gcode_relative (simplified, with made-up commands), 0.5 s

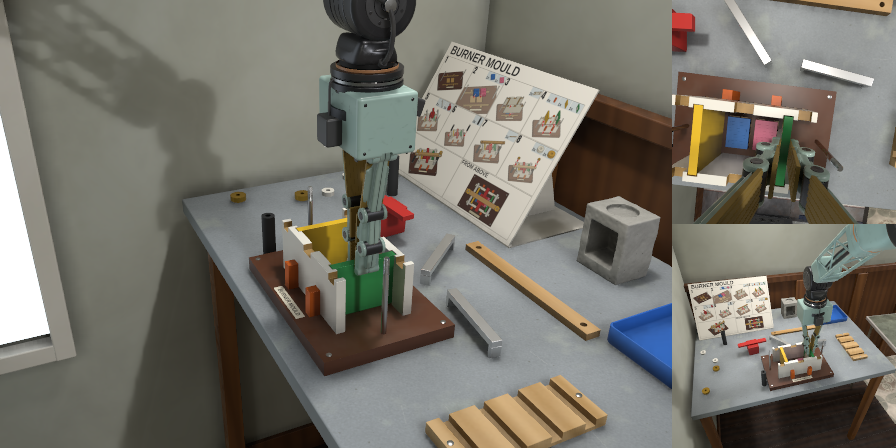R 954 -4 112, 0 -1 -100, 0 -100 1, 11. Base. Camera 580 -729 571, 37 81 -45, 91 -41 0

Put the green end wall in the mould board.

G91 G1 X-0.1 Y0.0 Z-0.4 A0.0 B0.2 C0.0 S22.9
